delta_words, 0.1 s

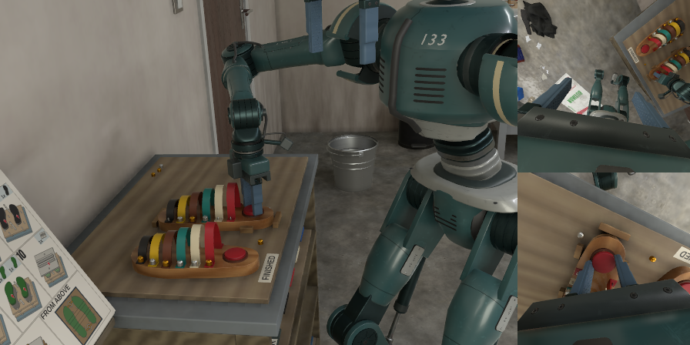R -53 552 1164, 0 100 0, 42 0 -91, 39. L 105 162 839, 0 100 0, -50 0 87, 110. Base. Camera 605, -3 38 93, 100 7 0

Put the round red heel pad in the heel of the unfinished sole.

R down 3 close 3 L right 0 B500500500
